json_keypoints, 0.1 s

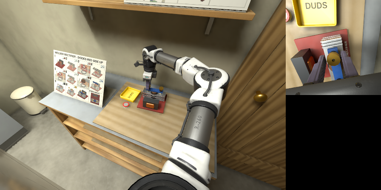R 819 230 952, 0 1 -100, 99 13 0, 34. Base. Head 23 44. Camera 245 32 1457, 66 27 -70, 38 -92 0
{"arm": {"points": [818.7, 229.5, 1072.1, 792.1, 226.9, 952.0, 845.7, 234.0, 952.1]}, "base": [0.0, 0.0, 0.000], "head": [0.394, 0.773]}

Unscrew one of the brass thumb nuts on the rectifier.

{"arm": {"points": [819.5, 229.7, 1072.4, 809.3, 230.5, 952.5, 829.4, 230.1, 952.4]}, "base": [-0.2, -0.1, 0.000], "head": [0.395, 0.772]}
